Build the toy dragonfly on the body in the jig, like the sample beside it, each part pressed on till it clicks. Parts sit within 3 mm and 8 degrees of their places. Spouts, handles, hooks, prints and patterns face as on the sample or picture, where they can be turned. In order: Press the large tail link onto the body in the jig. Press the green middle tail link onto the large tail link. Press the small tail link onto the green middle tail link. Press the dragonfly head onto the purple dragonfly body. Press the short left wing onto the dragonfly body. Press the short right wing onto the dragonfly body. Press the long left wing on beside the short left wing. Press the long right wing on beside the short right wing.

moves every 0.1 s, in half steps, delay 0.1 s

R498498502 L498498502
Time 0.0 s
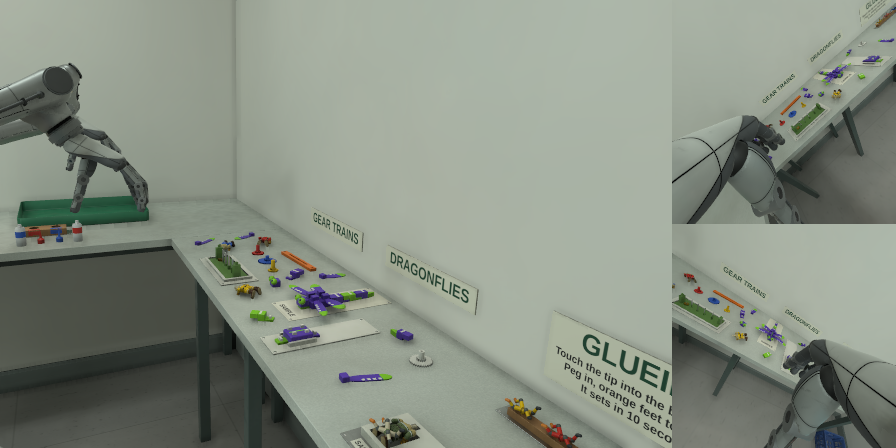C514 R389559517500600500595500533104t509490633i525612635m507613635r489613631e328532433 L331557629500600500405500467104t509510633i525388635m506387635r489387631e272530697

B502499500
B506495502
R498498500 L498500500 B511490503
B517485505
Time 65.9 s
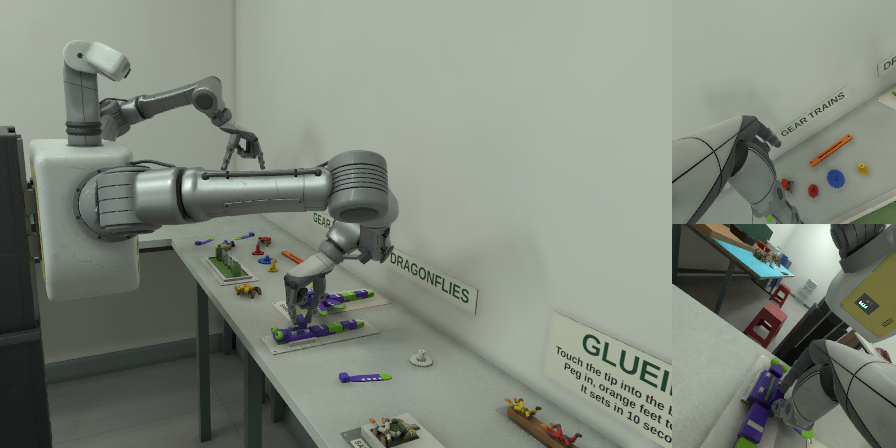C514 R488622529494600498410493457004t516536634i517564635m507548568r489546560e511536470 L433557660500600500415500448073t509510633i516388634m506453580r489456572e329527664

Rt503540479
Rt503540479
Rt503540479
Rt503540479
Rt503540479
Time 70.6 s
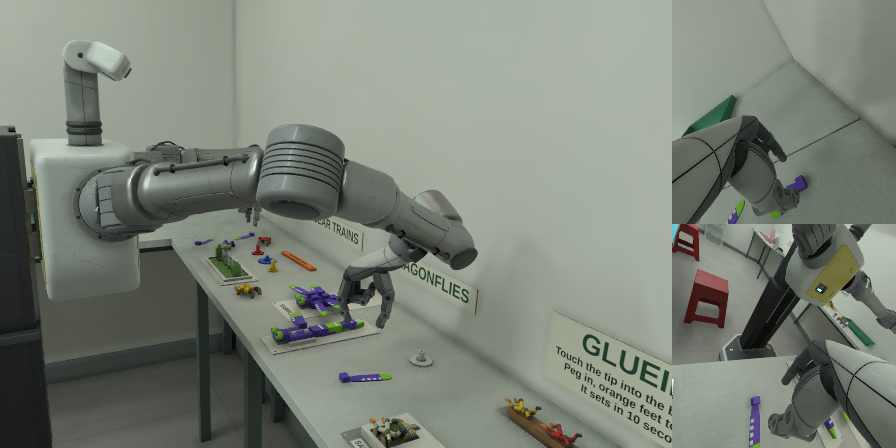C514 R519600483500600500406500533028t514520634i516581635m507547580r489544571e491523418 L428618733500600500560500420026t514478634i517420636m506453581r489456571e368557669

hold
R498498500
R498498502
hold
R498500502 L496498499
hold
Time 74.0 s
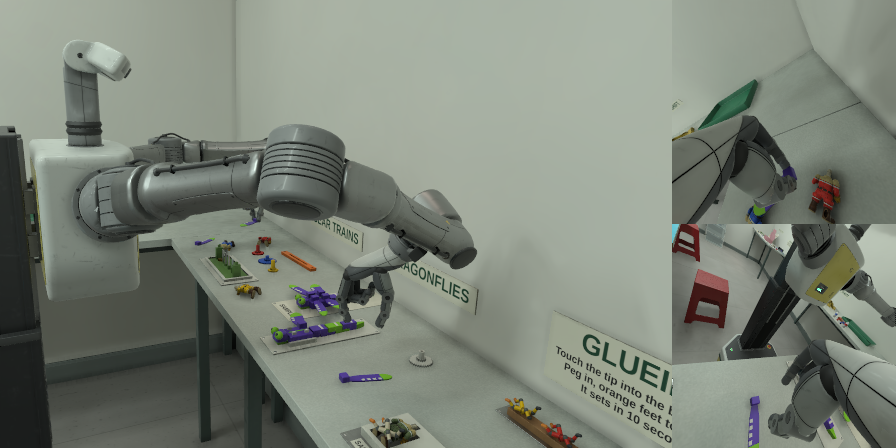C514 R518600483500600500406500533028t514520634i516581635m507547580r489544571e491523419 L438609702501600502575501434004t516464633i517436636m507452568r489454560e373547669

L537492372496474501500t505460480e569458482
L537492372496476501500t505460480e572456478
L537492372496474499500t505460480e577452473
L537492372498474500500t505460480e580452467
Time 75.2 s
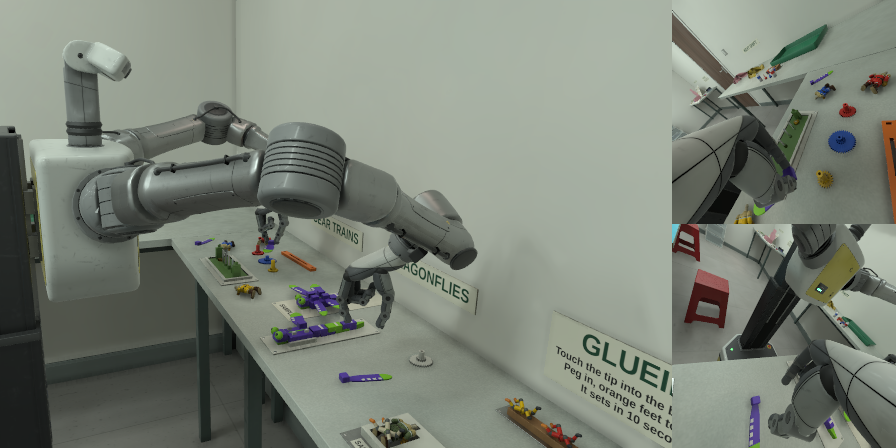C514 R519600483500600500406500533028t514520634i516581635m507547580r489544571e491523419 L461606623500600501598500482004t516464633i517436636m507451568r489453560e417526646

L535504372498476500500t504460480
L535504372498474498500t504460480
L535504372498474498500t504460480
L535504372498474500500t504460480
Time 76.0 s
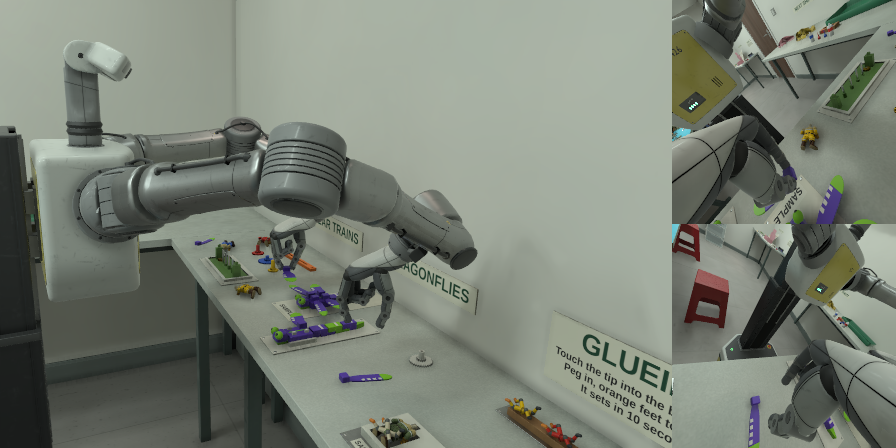C514 R519601483500600500406500533028t514520634i516581635m507547580r489544571e491523419 L476608571499600501598500518004t516464633i517436636m507451568r489453560e440535619

L535504374498474498500t504460480
L535504374498474498500t504460480e538520409
L532506375498476498500t504460480
L532510381498476498500t504460480
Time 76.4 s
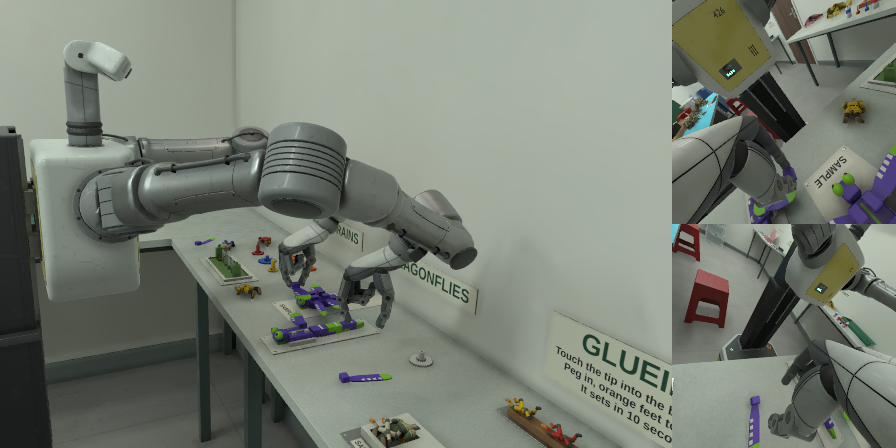C514 R519601483500600500406500533028t514520634i516581635m507547580r489544571e491523419 L484609546499600501594500534004t516464633i517436636m507451568r489453560e448540601

L528518391498478498500t504460480
L524528406498482498500t504460480
L516534436498488498500t504460480
L507536467498492498500t504460480
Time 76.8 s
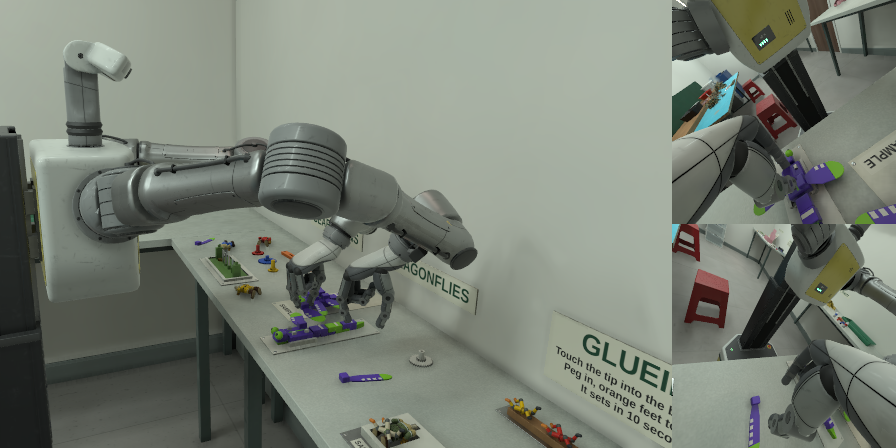C514 R519600483500600500406500533028t514520634i516581635m507547580r489544571e491523419 L489614525499600501588500547004t516464633i517436636m507451568r489453560e451547585

L501522490t504460480
L498508500t504460480
L498500500498500498500t504460480
Lt504460480i509544473
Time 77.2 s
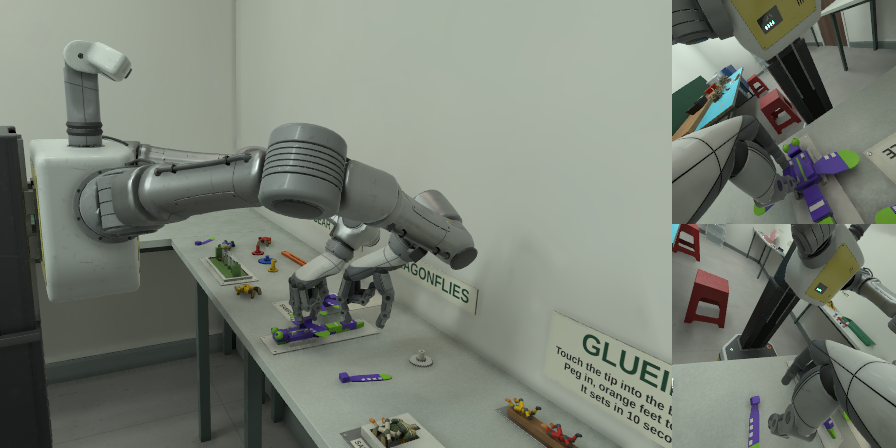C514 R519600483500600500406500533028t514520634i516581635m507547580r489544571e491523419 L490618523500600501587500549004t516464633i517436636m507451568r489453560e451549584

Lt504460480
L498506500500500500500t504460480
L500514502502500502500t504460480
L498516502t504460480
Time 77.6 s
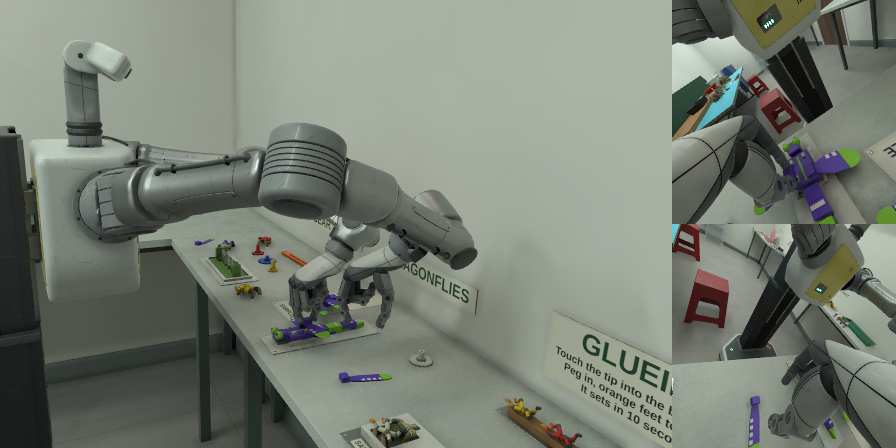C514 R519600483500600500406500533028t514520634i516581635m507547580r489544571e491523419 L491619522500600500587500549004t516464633i517436636m507451568r489453560e451549583

L498514500500498502500t504460480
L496512501t504460480
L496510501500500500500t504460480
Lt504460480
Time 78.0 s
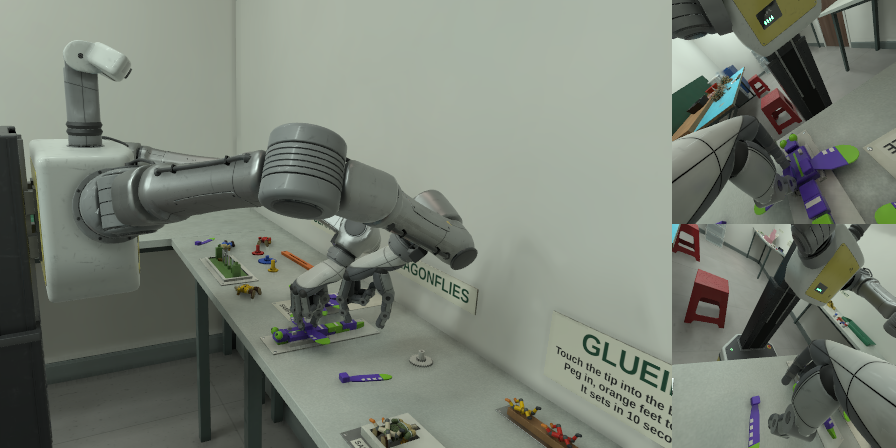C514 R519600483500600500406500533028t514520634i516581635m507547580r489544571e491523419 L491622522498600501587501550004t516464633i517436636m507451568r489453560e451553582

Lt504460480
Lt504460480
Lt504460480
Lt504460480
Lt504460480
L496500501t504460480
L495500503t504460480
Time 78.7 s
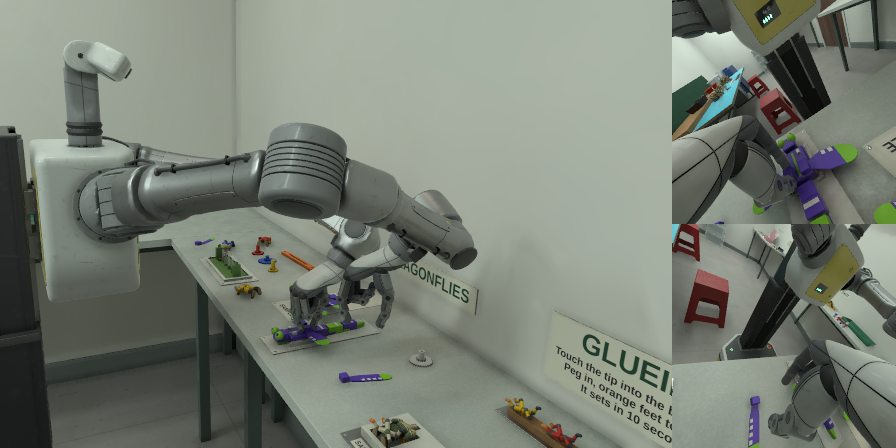C514 R519600483500600500406500533028t514520634i516581635m507547580r489544571e491523419 L491623522498600501587501549005t516464633i518436636m507451568r489453560e451553581

Lt504460480
Lt504460480
Lt504460480
Lt504460480
L498502502t504460480
L496508501t504460480
L496514501t504461480
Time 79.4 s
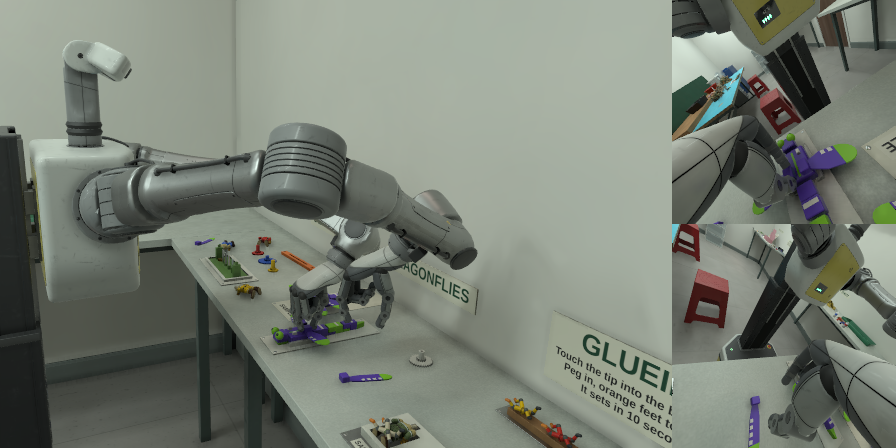C514 R519600483500600500406500533028t514520634i516581635m507547580r489544571e491523419 L491623523498600501587501549004t516464633i517436636m507451568r489453560e451553582

L496518501t504460480
L496518501t504460480
L498518502t505459479i508543474
Lt505459479
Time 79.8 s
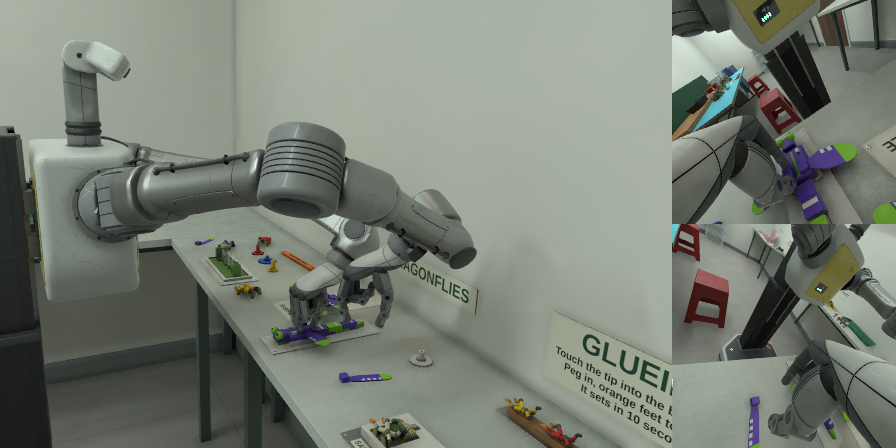C514 R518600483500600500406500533028t514520634i516581635m507547580r489544571e491523419 L491624523498600500587501550004t516464633i518437636m507451568r489453560e451554581

Lt505459479
L496518501t505460479
L496514501t502478492i503524490
L496508501t500499500i500500501
L495502503t500501500i497499500
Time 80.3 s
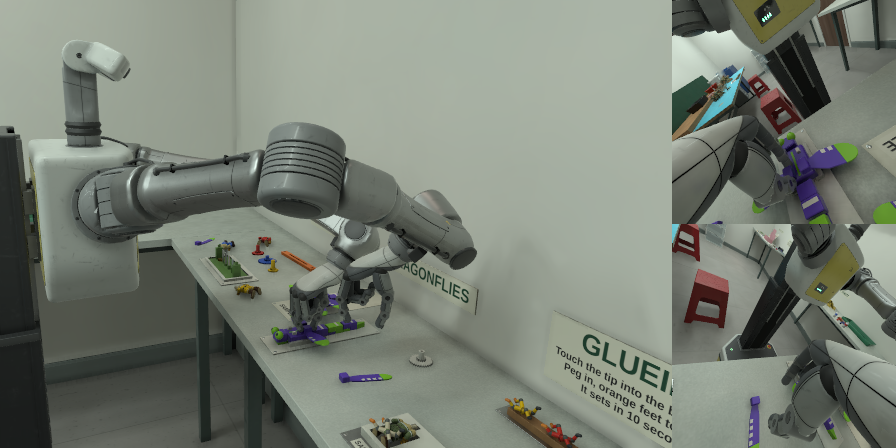C514 R519601483500600500406500533028t514520634i516581635m507547580r489544571e491523419 L491624522498600501587502550005t516466634i528437636m507451568r489453560e451554581

L495498503
L496498499t500500499i497499499
Li499499499
L496492499t499504499i498495499m500500501r500500501
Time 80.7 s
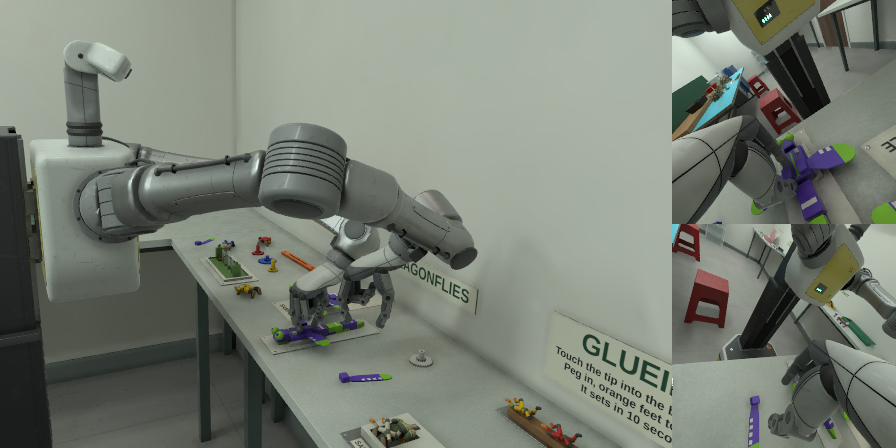C514 R519601483500600500406500533028t514520634i516581635m507547580r489544571e491523419 L491624523498600501587501549009t516467633i519434636m507451568r489453560e451553582

L496484501t499507500i498491499m500501505r500502505
L498474502t498510501i498489500m500500505r500503507
L496468501t498510501i499489500m500501505r500503507
L496472501m500501508r500501506
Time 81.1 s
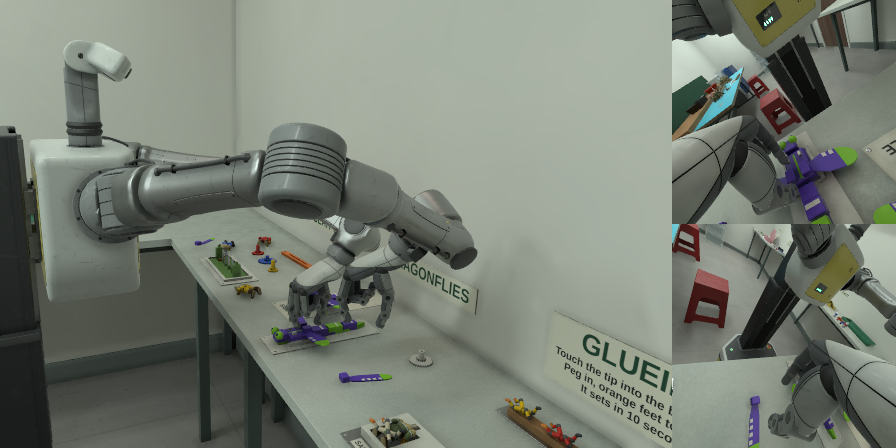C514 R519600483500600500406500533028t514520634i516581635m507547580r489544571e491523419 L491619523498600501587501549023t514477634i517422635m507452573r489456567e451550582

L496484501r500500504
Lr500500503
Lm500500502
hold
Lt500501500i500498500
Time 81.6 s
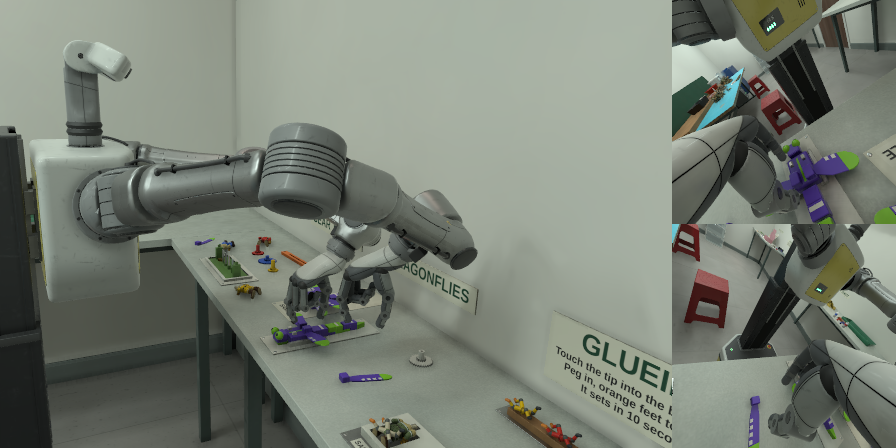C514 R519600483500600500406500533028t514520634i516581635m507547580r489544571e491523419 L491617523498600501587501549028t514480634i516419635m507453580r489457571e451549583

Lt499507502i500491502
Lt497517501i499480501
Lt496525499i500475499
Lt496523497i500479497
hold
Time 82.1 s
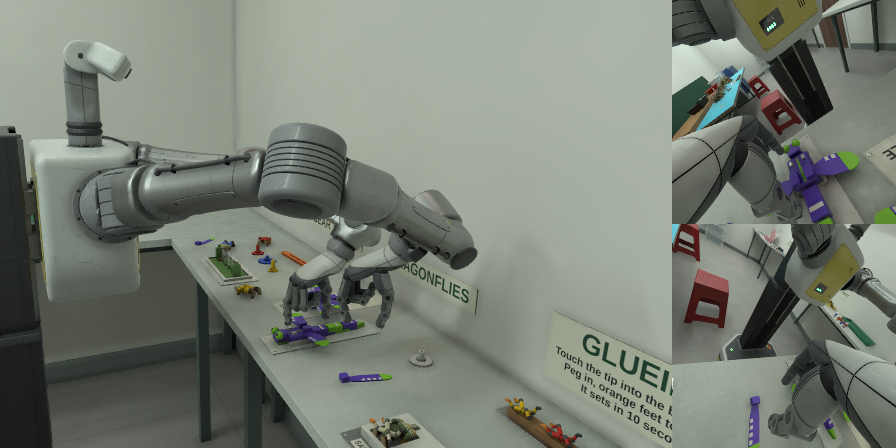C514 R519600483500600500406500533028t514520634i516581635m507547580r489544571e491523419 L491617523498600501587501549053t511496635i516400637m507453580r489457571e451549583

Lt499506499
hold
hold
hold
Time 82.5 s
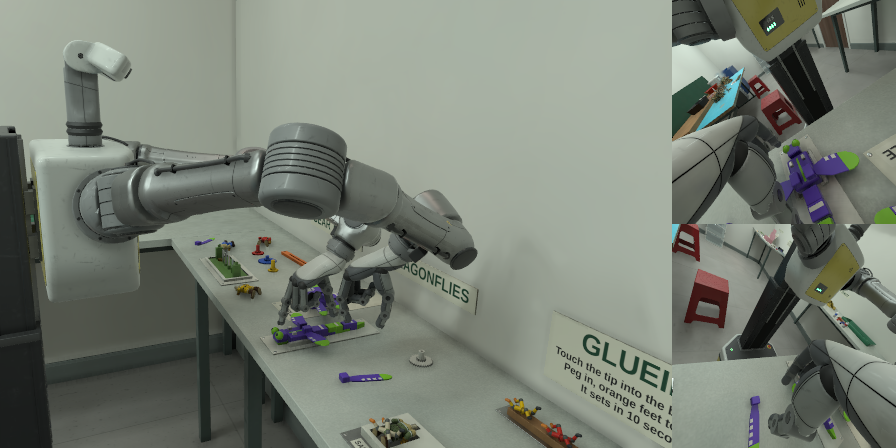C514 R519600483500600500406500533028t514520634i516581635m507547580r489544571e491523419 L491617523498600501587501549074t509510633i516388634m507453580r489457571e451549583

L493480509t500496501i500507502
L485464522500502500500t501492501i500511502
L468460554500508500500t501490501i500513501
L451468584500512500500t502489500i500511500
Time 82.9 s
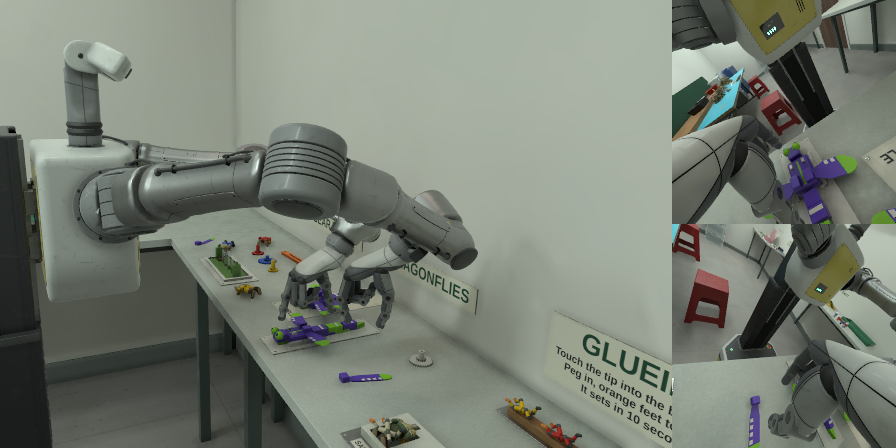C514 R519601483500600500406500533028t514520634i516581635m507547580r489544571e491523419 L489613526498600501588501548063t510504634i516397636m507453580r489457571e450544590

L440476606500514500500t501491499i500509497
L437484614500514500500t502491497i500509494
L435490614500514502500t502491494i500509491
L435492614500516502500t502491491i500509490e456476593
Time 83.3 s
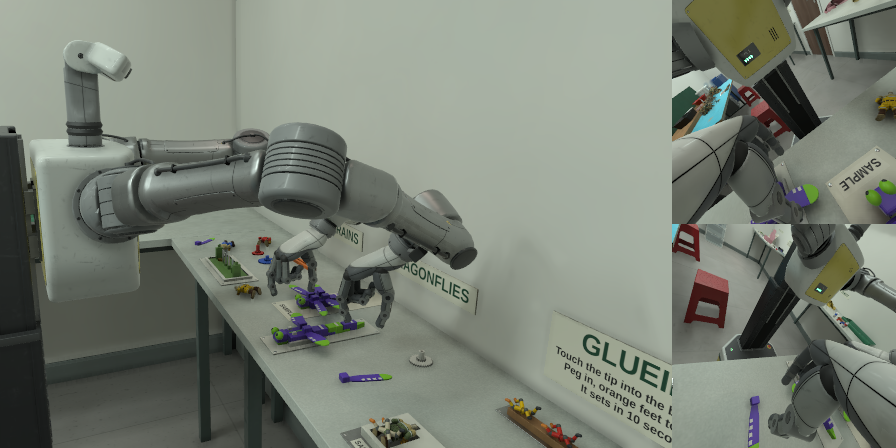C514 R519600483500600500406500533028t514520634i516581635m507547580r489544571e491523419 L478609547500600501592500540044t512492633i516410632m507453580r489457571e443538613

L434494616500516502500t503490491i501510494
L434494616500516502500t502490494i500504497
L434496616502516502500t501497497i501504499
L436494616502516502500
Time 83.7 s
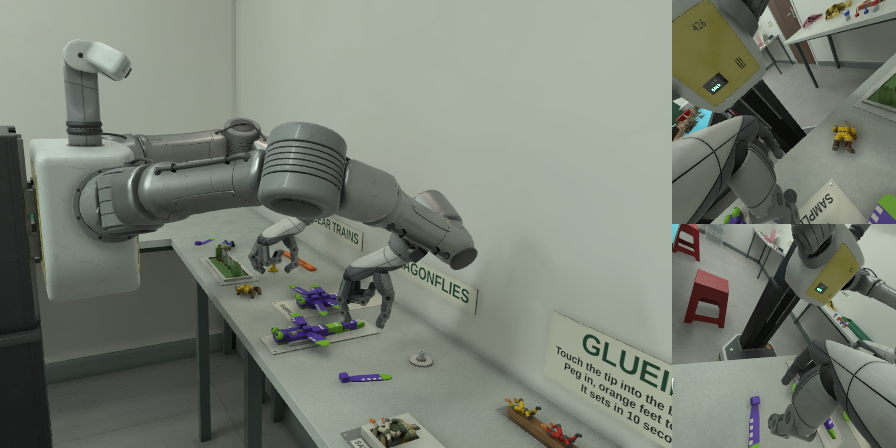C514 R519600483500600500406500533028t514520634i516581635m507547580r489544571e491522419 L465608570500600500596500529027t515479623i517420624m507453580r489457571e431533632

L434494616502514502500
L434494616500514502500t500499500
L434494616502516502500t501496500
L434496616502516502500i500504499e423482557
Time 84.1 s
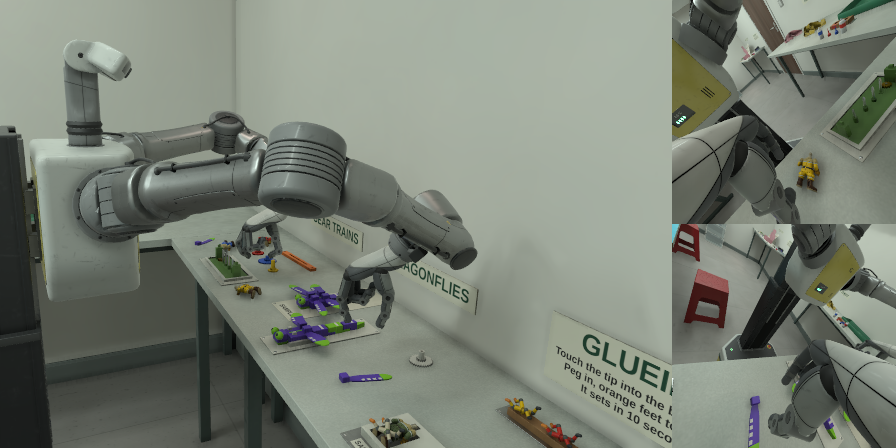C514 R519600483500600500406500533028t514520634i516581635m507547580r489544571e491522419 L454607591500600500598500520027t515481622i517422623m507453580r489457571e419530644

L434496616502516502500t500501500i499500500e419482553
L437496614502516500500t500499500e418482547
L436498616502516500500e417486542
L434498616502516502500e416488538
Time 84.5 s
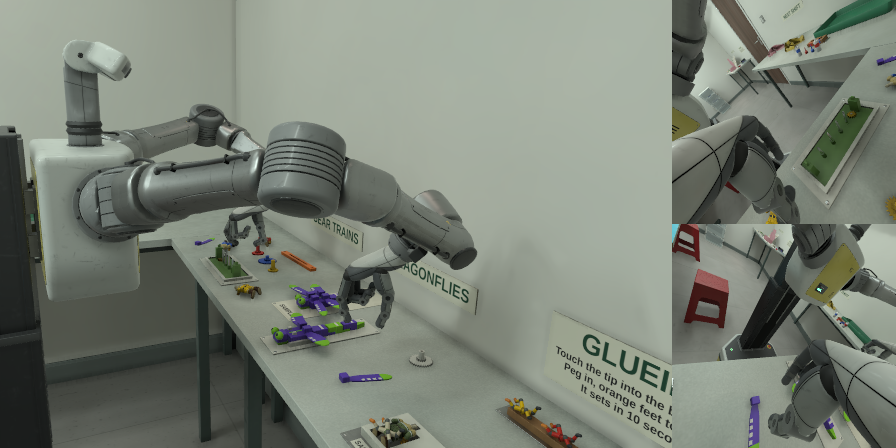C514 R519600483500600500406500533028t514520634i516581635m507547580r489544571e491523419 L441606614500600500600500509025t515479622i517423623m507453580r489457571e402526656

L434500616502514502500e414490534
L434500616502514502500e415492528
L434500616502516500500e418494522
L434500616502516500500e416492518
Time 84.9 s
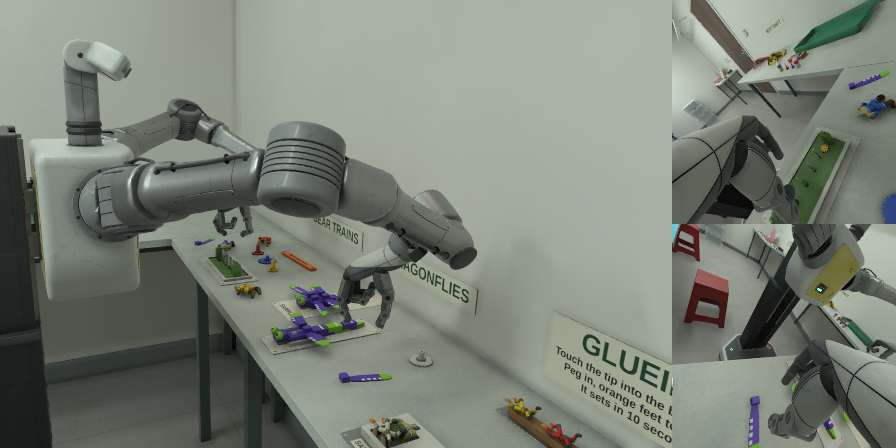C514 R519601483500600500406500533028t514520634i516581635m507547580r489544571e491523419 L427606641500600500600500497024t515477622i517422623m507453580r489457571e378523665

L434500616502516500500e421492513
L434500616502516500500e426494509
L434504616502516502500e430496506
L434508616502514502500e439498503
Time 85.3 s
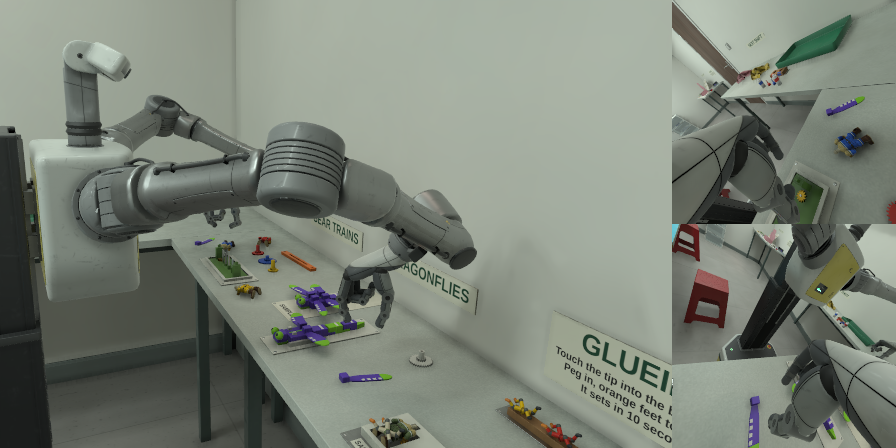C514 R518600483500600500406500533028t514520634i516581635m507547580r489544571e491523419 L415606661501600500599499487024t515477622i517422623m507453580r489457571e365522666

L437510614502514500500
L437510614502516500500
L435518614502516500500
L435526610502516500500
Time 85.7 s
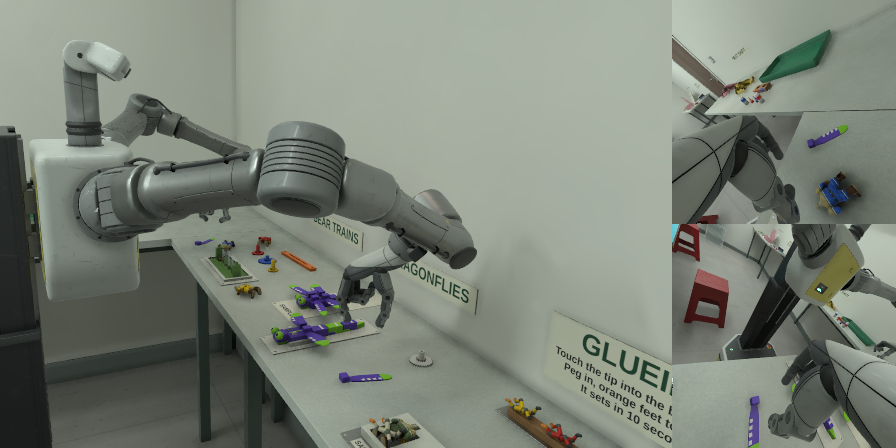C514 R518600483500600500406500533028t514520634i516581635m507547580r489544571e491523419 L401608688500600499597500475024t515477622i517422623m507453580r489457571e350522667

L443542599502514500500
L454556580502510500500
L472556551502506500500
L487546522
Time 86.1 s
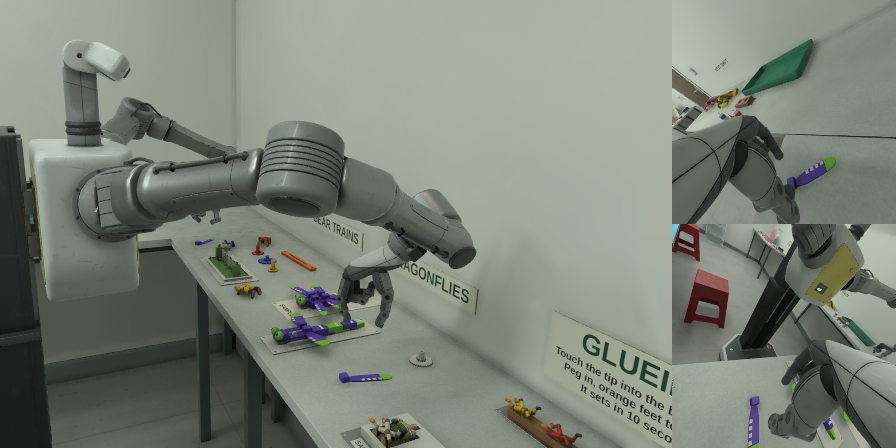C514 R518600483500600500406500533028t514520634i516581635m507547580r489544571e491523419 L391618706500600499594500467024t515477622i517422623m507453580r489457571e347527668

L495526503504502499500
hold
hold
L498498500500500500500
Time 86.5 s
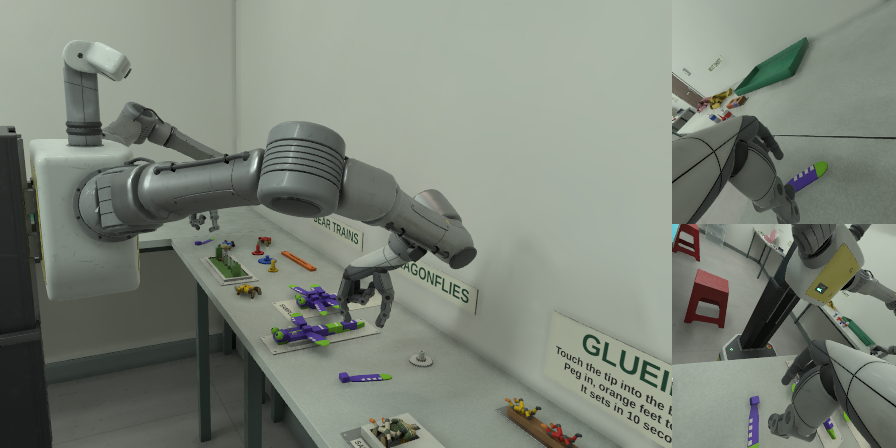C514 R519600483500600500406500533028t514520634i516581635m507547580r489544571e491523419 L390623708500600500594500466024t515477622i517422623m507453580r489457571e347528668

hold
hold
hold
hold
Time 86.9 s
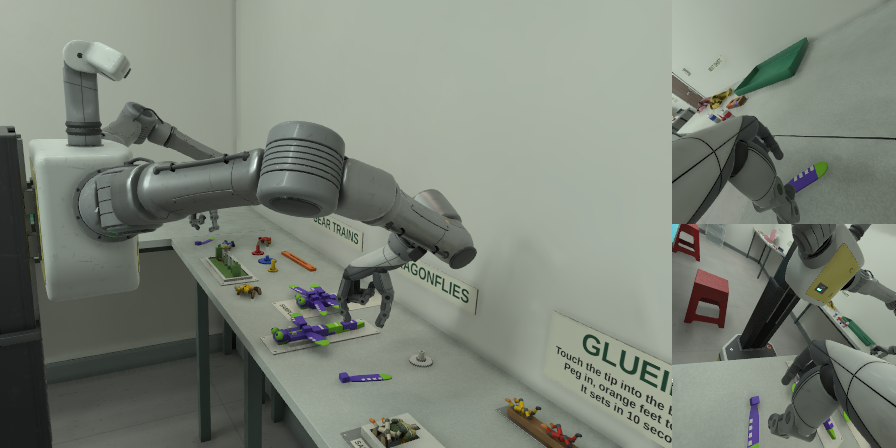C514 R518600483500600500406500533028t514520634i516581635m507547580r489544571e491523419 L390623708500600500594500466024t515477622i517422623m507453580r489457571e347528668

L500498498
L501498496
hold
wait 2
L498516500t500496500i500503500e516504502
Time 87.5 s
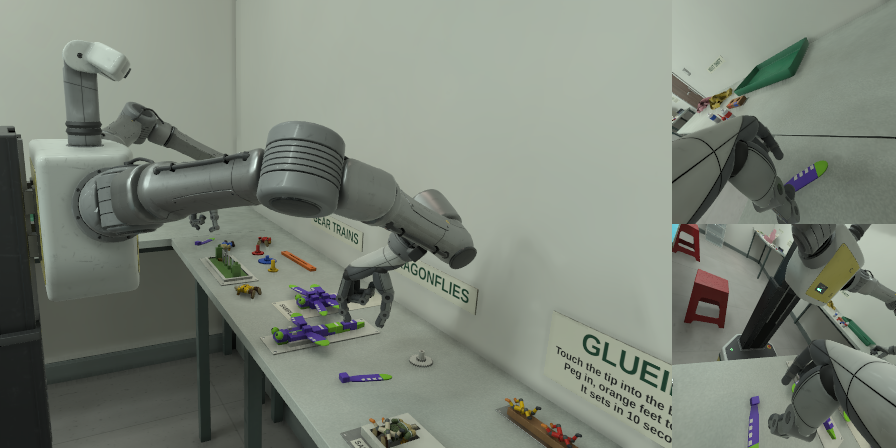C514 R518600483500600500406500533028t514520634i516581635m507547580r489544571e491523419 L390623707500600500594500466024t515477622i517422623m507453580r489457571e347528668

L498532498t501495500i501504500
L500540498t501495500i501504500
L498540498t501495500i501504501
L498530500t501495500i500504501
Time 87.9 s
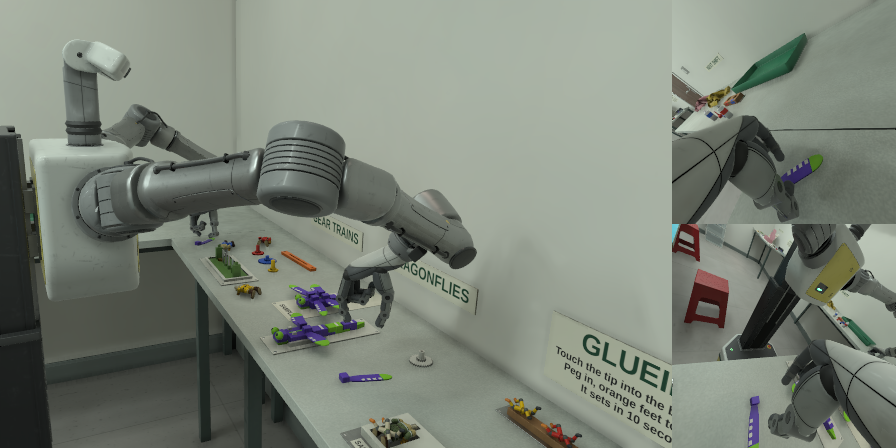C514 R519600483500600500406500533028t514520634i516581635m507547580r489544571e491523419 L391630707500600500594500466016t516472622i518426623m507453580r489457571e351531669

L498518498t501495500i500505500
L498508498t501495500i500506500
Lt501495500
Lt501495500i501505500
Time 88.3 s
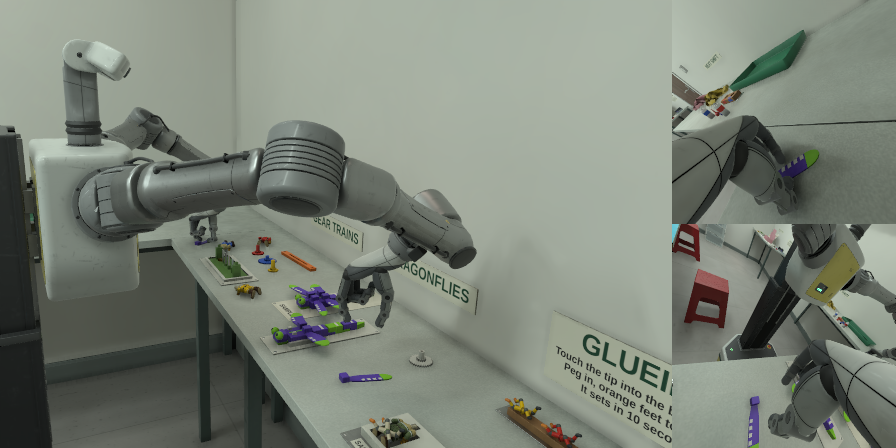C514 R518600483500600500406500533028t514520634i516581635m507547580r489544571e491522419 L390633707500600500594500466007t517466622i518432624m507453580r489457571e351532669

Lt501495500i501505500
Lt500499500i500501500
Lt500495498i500505498m500500499r500500499
Lt501494498i501506498m500500498r500499498
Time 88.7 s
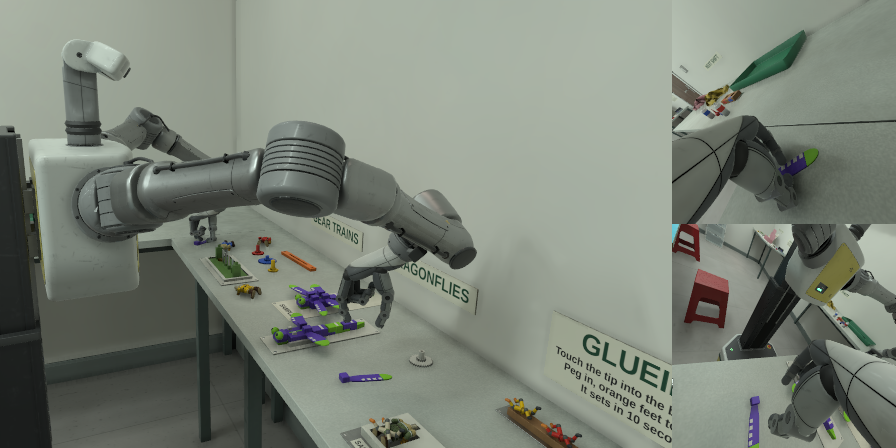C514 R518600483500600500406500533028t514520634i516581635m507547580r489544571e491523419 L390633707500600500594500466005t517464623i518433624m507453580r489457571e351532669

hold
Lt501493498m500500498r500500498
Lt501492498i501507498m500500498r500500498
Lt501492497i501508497
Lt501491497i501509497m500500498
L498498500
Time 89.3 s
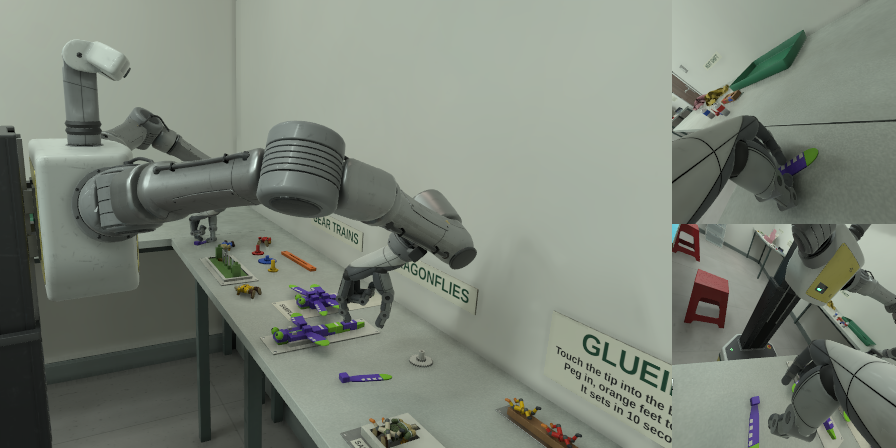C514 R518600483500600500406500533028t514520634i516581635m507547580r489544571e491523419 L390633707500600500594500466005t517464623i518433623m507453576r489456568e351533669

L498478500t501489496i501510496r500500499
L501452496t501488496i502511496m500500499
L509420479500496500500t501488495i502512495
L518402458500492500500t501487495m500500499r500499499
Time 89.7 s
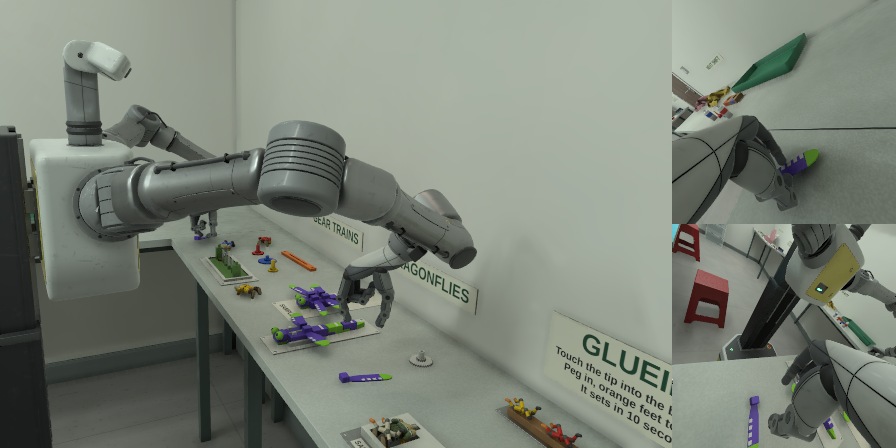C514 R519600483500600500406500533028t514520634i516581635m507547580r489544571e491523419 L391627707500600500594500466005t517464623i518433624m507453575r489456567e350530669

L533410428500488500500t501486495i502514494
L544432403500484500500t502486494i503514493m500500499e519472495
L555458387500480500500t502485494i503515492r500500499e541482498
L558476381500480500500t502484494i503516492m500500499
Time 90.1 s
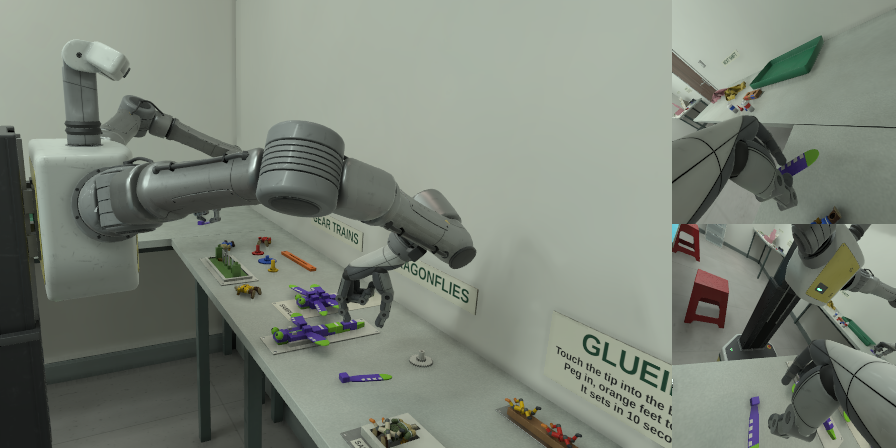C514 R518600483500600500406500533028t514520634i516581635m507547580r489544571e491523419 L400610688501600501597499477004t517463623i519433624m507453574r489455566e350522667

L558490377500478502500t502484494i503517492r500500499
L558494377500478500500t502483493i503517491m500500499r500500499
L558496377498478500500t502482493i503518491
L556496377498478500500t502481492r500500499e582504494
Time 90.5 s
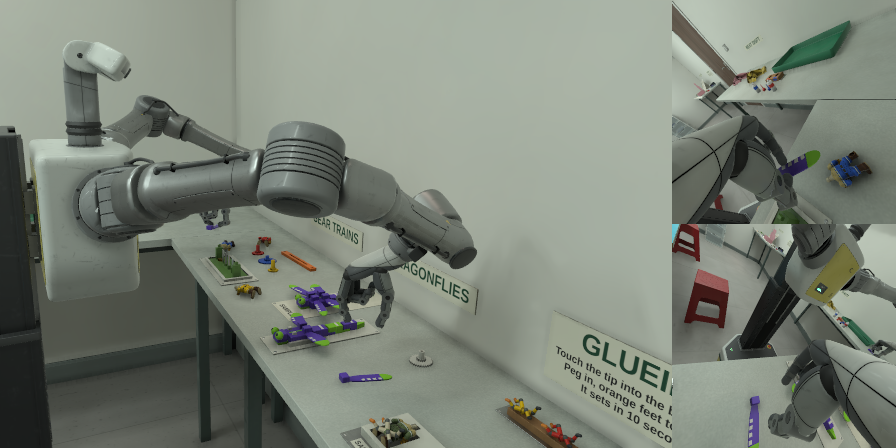C514 R519600483500600500406500533028t514520634i516581635m507547580r489544571e491523419 L412608664501600503600500492005t517464623i519433624m507453573r489455565e362523667

L557498375498478500500t502480492i503519490m500500499
L559500375498480500500t503479491i504520489
L558500377498480500500t502479491
L558500377500478500500t502478490i504521488m500499499r500499499
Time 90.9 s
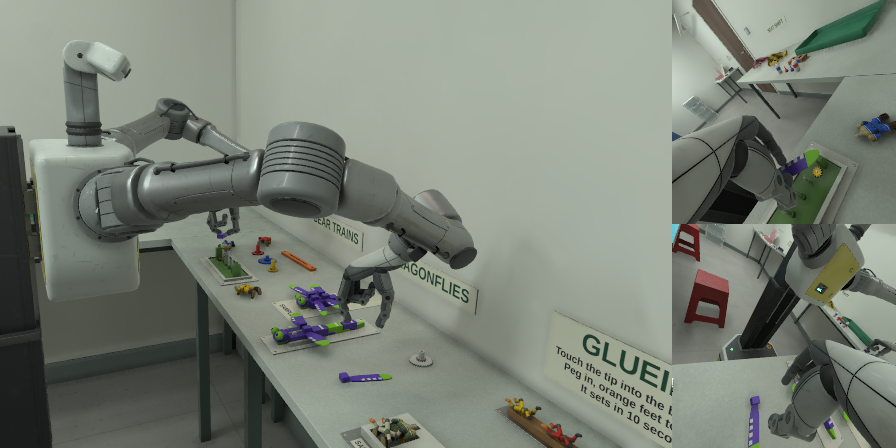C514 R519600483500600500406500533028t514520634i516581635m507547580r489544571e491523419 L424608638500600503600500506004t517463623i521433624m507453572r489455564e380525665

L558500377500478500500t503478490i502522487e595512472
L556500377498478500500t503478490i501523487e594510465
L558500377498478500500t503477489i501524486m500500499r500500499
L558500377498478498500t504476489
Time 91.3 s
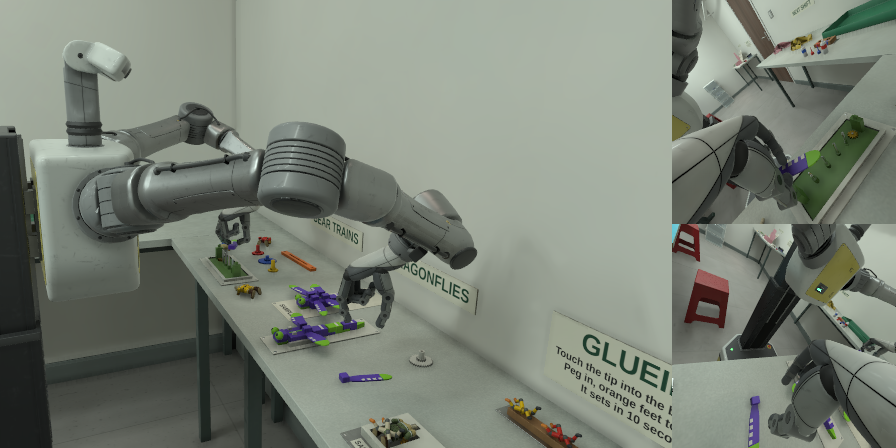C514 R519600483500600500406500533028t514520634i516581635m507547580r489544571e491523419 L436608614499600504598500522005t517463623i518433624m507452571r489454563e399527657

L558500377498478498500t504475488i505525485m500500499
L556502377498478498500t504474488
L556502377500478500500t504473487i505526484m500500499r500500499
L556504377500478500500t504473487e585518430
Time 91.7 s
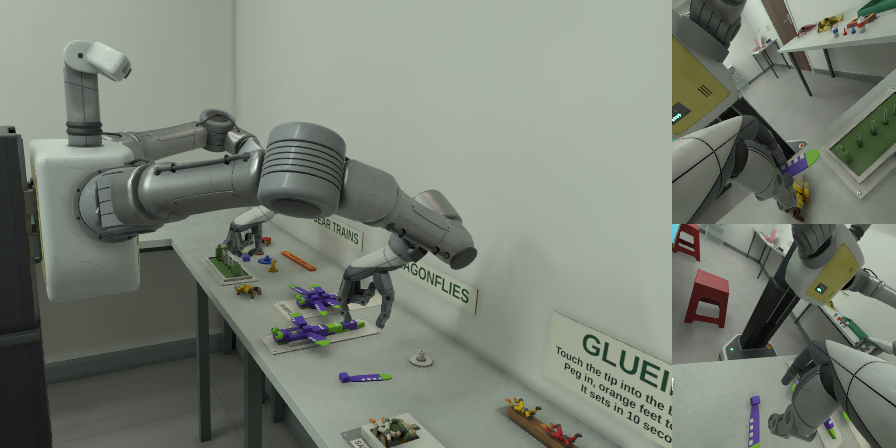C514 R519600483500600500406500533028t514520634i516581635m507547580r489544571e491523419 L448608588498600505593500536005t517463623i519433624m507452570r489454562e417531646

L558504377498480498500t504472486i505527483m500500499e580516425
L558504377498480498500t504471485i505528482r500499499
L556502377498478498500t504471485
L556504379498478498500t504470484i505529481m500500499
